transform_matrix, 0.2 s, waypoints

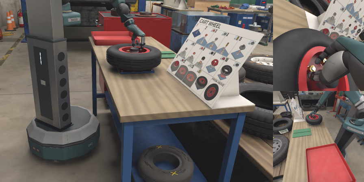R 46 -632 912, -6 0 -100, 4 -100 -1, 13, tips 15 27 124, 16 66 125, 6 44 75. Base. Camera -1229 -1405 1261, 79 48 -39, 53 -85 5
matrix: 0.997 0.044 -0.063 0.046 0.044 -0.999 0.004 -0.632 -0.062 -0.006 -0.998 0.912; gripper: 0.013; thumb: 0.015 0.027 0.124; index: 0.016 0.066 0.125; middle: 0.006 0.044 0.075
base: 0.000 0.000 0.000

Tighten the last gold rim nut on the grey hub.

matrix: 0.997 0.043 -0.063 0.046 0.043 -0.999 0.003 -0.631 -0.063 -0.006 -0.998 0.900; index: 0.015 0.065 0.126
